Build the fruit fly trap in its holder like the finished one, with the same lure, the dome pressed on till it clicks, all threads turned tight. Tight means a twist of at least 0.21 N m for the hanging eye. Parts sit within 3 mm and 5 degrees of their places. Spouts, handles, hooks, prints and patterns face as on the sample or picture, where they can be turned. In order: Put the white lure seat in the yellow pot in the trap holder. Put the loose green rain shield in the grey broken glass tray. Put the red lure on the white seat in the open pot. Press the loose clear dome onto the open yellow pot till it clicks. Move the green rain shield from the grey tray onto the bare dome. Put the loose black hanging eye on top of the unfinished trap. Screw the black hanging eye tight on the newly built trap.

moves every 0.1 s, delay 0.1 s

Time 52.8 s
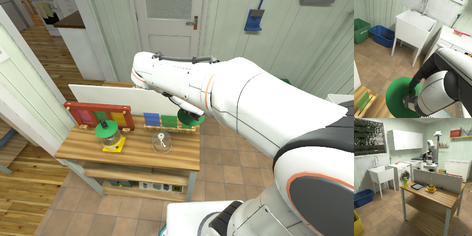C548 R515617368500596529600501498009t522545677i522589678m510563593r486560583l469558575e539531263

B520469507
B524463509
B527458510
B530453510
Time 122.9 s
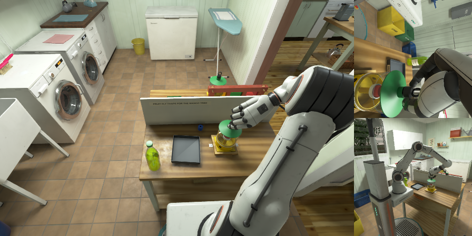C548 R572652381455580540431497428018t521538677i521593679m510563597r486559586l470557578e570550307

Ri500503500m499499505r499500503l500500502
Rl500500502
Rm500501503r500500503l500500502
Ri500499500l501500502
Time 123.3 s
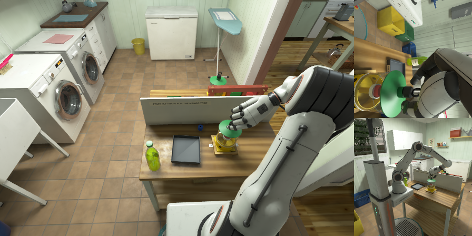C548 R572652381455580540431497428027t521533677i521601678m509561604r485559591l469556582e570550307

Rr500499502l501500502
R499498500499497498500l501499501
R499496501498491493500r500499501l501499501
R498494502496487489500r500499501
R498493503496486488500
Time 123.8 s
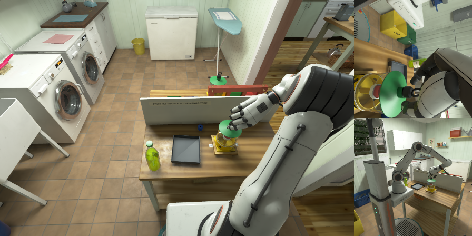C548 R572652381456582536435499424027t521533677i522601678m509562605r486558593l470555584e569550308

R498494503496487488500
R498495502496487488500
R497495502496487488500
R497495502496487488500
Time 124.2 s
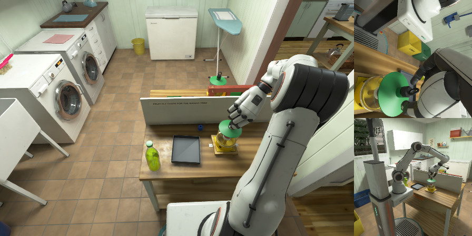C548 R571650381468592521455504411027t521533677i522601678m509562605r486557594l470555585e562551313

R497494501496487489500
R497494501495486488500
R497495501495486488500
R496496501496486488500
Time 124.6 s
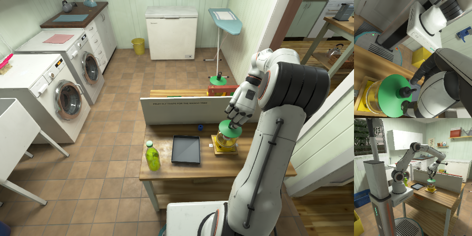C548 R571648381479597511472505404027t521533677i522601678m509562605r486557594l470555585e557551315

R496496500496487488500
R496495500496487488500
R497496500497490491500
R499498500498495495500
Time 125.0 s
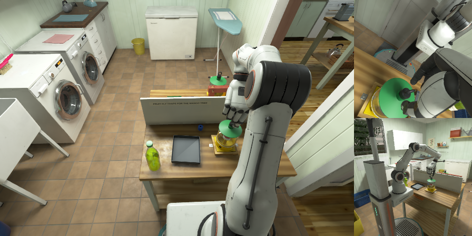C548 R571646381496600503493502400027t521533677i522601678m509562605r486557594l470555585e551551317

hold
R500500499
hold
hold
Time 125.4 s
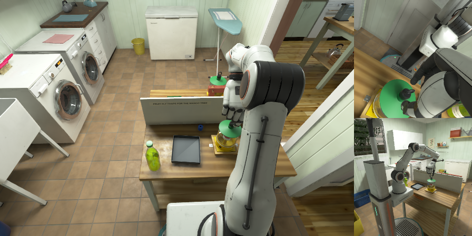C548 R571646381500600501498501400027t521532677i522601678m509562605r486557594l470555585e549551317

hold
R501500499
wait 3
Rt500499500i500502500m500500501
Rt500489502i501514502m499501517
Rt500472502i503526502m498513544
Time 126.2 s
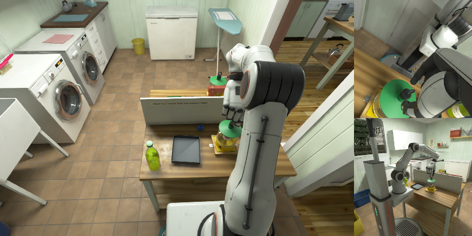C548 R571646381500600501497501400027t521532677i522601678m509561605r486557594l470555585e549551318

Rt501465500i508538499m497554564
Rt501466497i510532497m500582551
Rt501478496m502559524
Ri504507498m503532502
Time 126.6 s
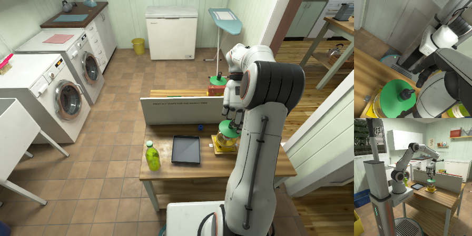C548 R571646381500600501497501400111t521495678i530642679m506613675r486557594l470555585e549551318

Rt500497499m501513499
hold
Rm500504500
R500501499500496500500t500511501i500491501m500491500
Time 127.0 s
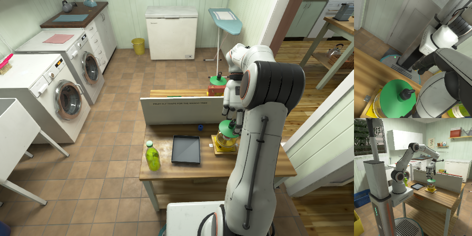C548 R571646381500600501497501400136t522484675i533649677m509648678r486557594l470555585e549551318

R500504499500488500500t500517501i500485501m500488500
R499506498500483500500t500515501i500486501m500488500
R499506499500482500500t499512500i500488500m500488500
R500506499500481500500t499513500i500488500m500488500
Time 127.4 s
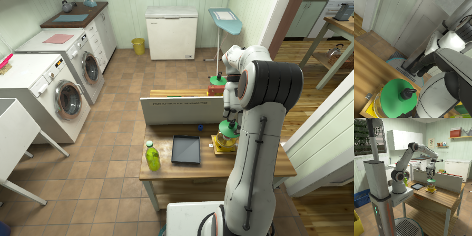C548 R571648381500600501513501401114t522500676i533634678m509637678r486557594l470555585e547551317

R500506499500481500500t500514500i500489500m500488500
R500506499501481500500t500512500i500488500m500488500
R500506499501482500500t500510500i500488500m500488500
R500504499500481500500t500510500i500488500m500488500
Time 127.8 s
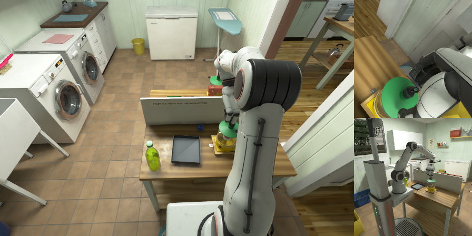C548 R571652381499600501544502410079t521518677i533617678m509619678r486557594l470555585e543547313

R499502499500479499500t500509500i500488500m500488500
R499499499500477499500t500509500i500488500m500488500
R499498498500476500500t500509500i500488500m500488500
R500499498500476500500t500509500i500495500m500489500
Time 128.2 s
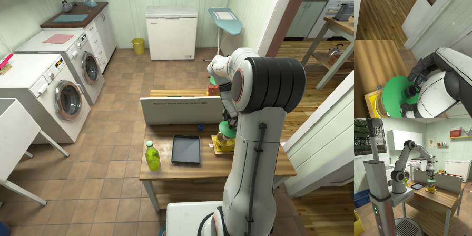C548 R570653381499600501571501430051t521529677i533601678m509603678r486557594l470555585e540543307

R500499499501477500500t500508500i500495500m500495500
R500499499501477500500t500503500m500497500
R500498498500477499500t500499500i500499500m501500500
R500498498500477499500t500503499i500498499m500497499r500500499l500500499
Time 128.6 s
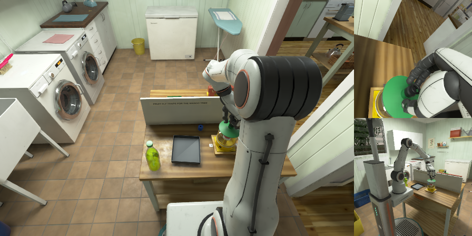C548 R570653381499600501590501456036t521537677i533595678m509595678r486557594l470555585e539540300

R500499499501477500500t500502500i500499500m500499500r500501500l500501500
R501499499501477500500t500502500i500498500m500499500r500500499
R501499499500477500500t501505499i500497499m500498499r500500497l500500498
R500499498500477500500t500501500i500501500m500501500r500499500l500499500
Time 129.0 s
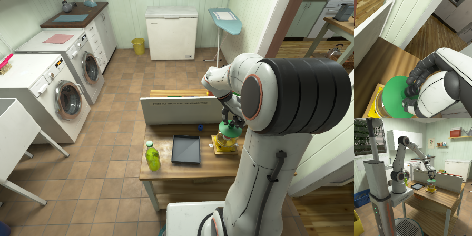C548 R570653381499600500600501495033t521539676i533593678m509594678r486557593l470556584e539535289

R500499498501477500500m500501500r500500501
R500498498501477500500i500502501m500501501r500500502
R501498499501477500500t500499500
R501499499501477500500
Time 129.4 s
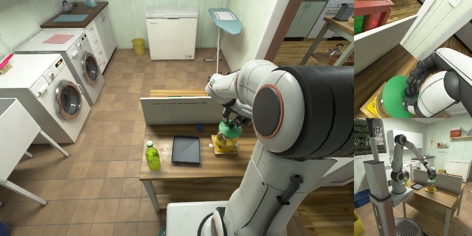C548 R570653381499600500597500526033t521540676i533594678m509594678r486557593l469555584e539533281

R501499499501477500500
R501499499501477500500
R501499499501477500500
R501499499501477500500
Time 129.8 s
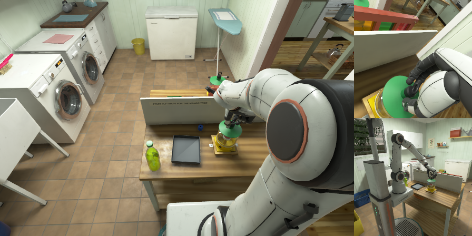C548 R571653381500600500581500558033t521539676i533594678m509594678r486557594l469555584e540531272

R501499499500477501500
R501499498500479501500
R501498499501483501500
R501499499501485501500
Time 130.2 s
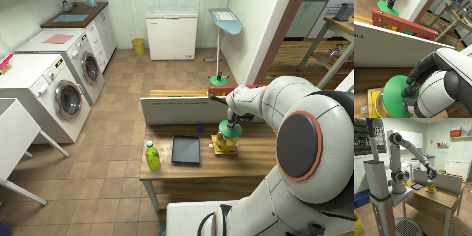C548 R571653381500600500557500582033t521539676i533594678m509594678r486557594l469555584e540531267

R501499500501488500500
R501499500501493500500
hold
hold
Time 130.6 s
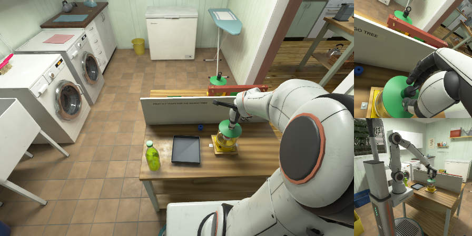C548 R571652381500600501540499591033t521539676i533594678m509594678r486557594l469555584e540531266

hold
R499500500t500502501i500496500m500497500
Rt500504500i500494500m500495500
R500500500500501500500t500505500i500494500m500495500
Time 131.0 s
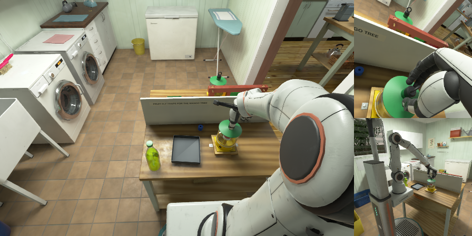C548 R571652381500600501541499591030t521540677i533592678m509592678r486557594l469555584e540531266

R500500499500502500500t500505500i500494500m500495500
R500500499t500504500i500494500m500495500
R500500499500501500500t500504500i500494500m500499500
Rt500502499i500498499m500498499
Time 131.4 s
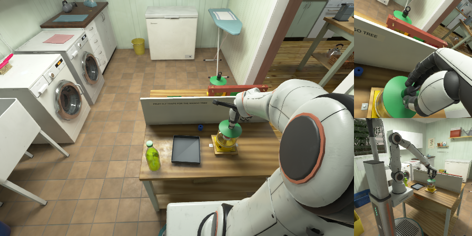C548 R571652381500600502543499590020t521545677i534585679m509588679r486557594l469555584e540531266

Rt500506498i499497498m500496498r500501498l501501498
Rt501510497i499496498m500494497r500500496l501501496
R500500499500501500500t500506498i499497499m500496498r500500496
R500500499499507500500r500500496l501501496
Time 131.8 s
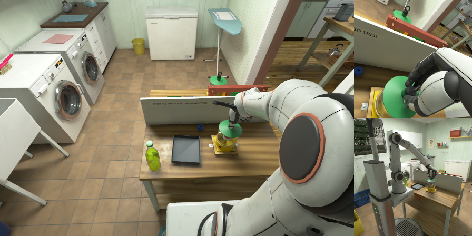C548 R571653381500600501543499590019t522546676i534585678m509588678r486557590l470556581e540531266

R499500499499512500500r500500496l501501496
R499500500500515500500t501507499i500496499r500501496
R500499500500516500500t501508498m500495498r500501496l500501497
R500500500500515500500t502509498i499495499r500501496l500501497
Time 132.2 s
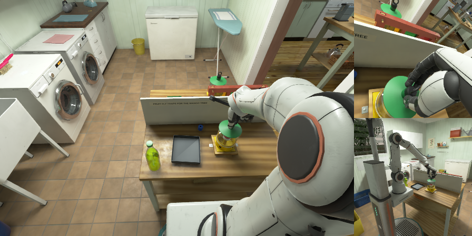C548 R571653381499600501559499581019t521546676i534584678m509588678r486558586l470557577e540531267

R500500500500515500500m499494498r499501496l500501497
R500499500500520500500r499501497l500501497
R500500500499533500500r499502498
R500500501499544499500
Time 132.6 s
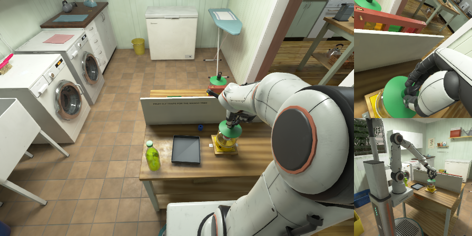C548 R571653381499600502580500560018t522546676i533584678m509587678r486559581l469559573e540531270

R499500501499549499500m500495498r500502498l500501499
R499500501499550500500
R500500501499552500500
R500500500499553500500
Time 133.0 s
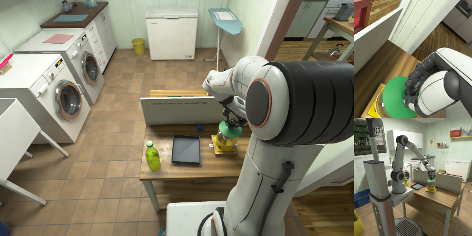C548 R571653381500600502598500479018t521546676i533584678m509587678r486561579l469560572e539536293

R500500500499551501500
R500500500499552502500
R500500500499551502500
R500501500499552502500
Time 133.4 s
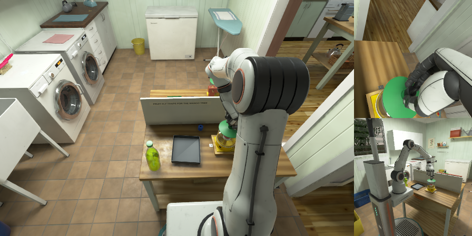C548 R570653381501600502562501422018t521546676i533584678m509587678r486561579l469560572e541544307

R500501500500552502500
R501500500500552502500
R501500500500552502500
R500500500501553502500
